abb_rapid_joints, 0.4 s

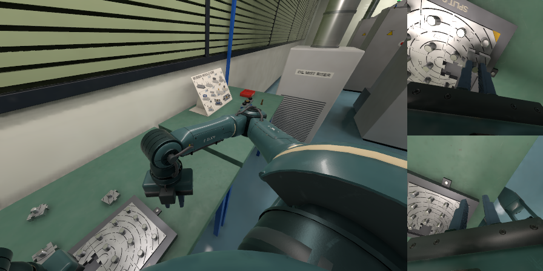R joints 75 41 -77 135 -96 100 129, 302 -121 111, 1 0 -100, -60 -80 0, 28. L joints 100 43 -116 137 -100 72 -62, 290 142 55, 1 0 -100, -40 91 0, 13. Torso joints 402. Base. Camera 96 -56 495, 62 -52 -59, -64 -77 0
T_ROB_R: MoveAbsJ [75.3,40.9,-76.9,134.6,-96.1,100.2,128.7], vmax, fine, tool0;
T_ROB_R: g_MoveTo 28.3;
T_ROB_L: MoveAbsJ [99.9,42.8,-115.8,136.9,-99.7,71.7,-62.1], vmax, fine, tool0;
T_ROB_L: g_MoveTo 13.4;
Set_torso [402.1];
Set_base [0.0,0.0,0.0];

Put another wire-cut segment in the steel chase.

T_ROB_L: MoveAbsJ [99.0,42.6,-116.4,136.6,-101.0,71.3,-61.9], vmax, fine, tool0;
T_ROB_L: g_MoveTo 0.4;
Set_base [-0.2,0.1,0.0];
